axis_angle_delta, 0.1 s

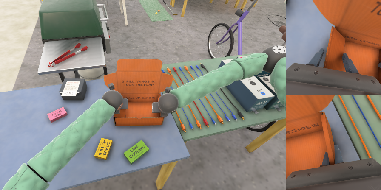R 722 -175 21, 39 -24 -89, -53 -85 0, 9. L 847 15 52, 40 -31 -86, -53 -84 5, 60. Base. Camera 351 241 759, 53 -41 -75, -57 -82 5

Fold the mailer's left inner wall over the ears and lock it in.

right position: 0.2 -0.2 -0.7; rotation: -0.60 -0.80 -0.10 2.9; gripper: 0.0
left position: 0.6 0.9 -1.4; rotation: 0.82 -0.39 0.41 2.8; gripper: 6.0
base: 0.0 0.0 0.0
